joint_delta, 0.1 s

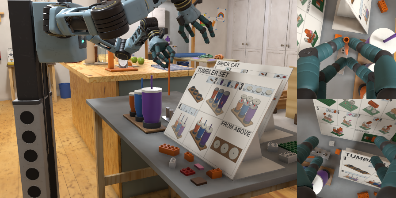R joints 84 51 -61 99 -98 78 -79, 585 -172 377, 49 35 -80, 58 -82 0, 84, tips 19 -50 131, 19 51 131, -19 50 131, -19 -50 131. L joints 55 30 -53 114 -118 75 -84, 480 -27 267, 31 -58 -75, -88 -47 0, 3, tips 18 9 130, 19 -10 131, -19 -6 130, -19 6 130. Torso joints 729. Base. Camera 323 -1316 386, 6 98 -21, 100 -6 -1

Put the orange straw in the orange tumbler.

R500500500500500500500501t500500500i500500500m500501500r500499500 L495578559583635531417497t500493497i500512495m500509496r500491496 B500500500
